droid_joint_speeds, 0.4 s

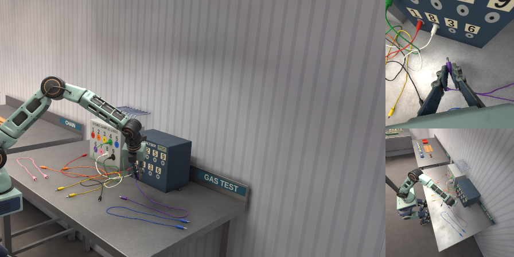R joints 20 37 -28 87 48 62 -101, 557 -276 106, 37 24 -90, 56 -83 1, 12. Torso joints 297. Base. Camera -485 -1447 741, 75 62 -24, 65 -76 8

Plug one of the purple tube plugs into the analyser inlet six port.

[-0.45, 0.05, -0.30, 0.09, 0.11, -0.60, 1.33, 1.00, -0.001, 0.000, 0.000, 0.000]
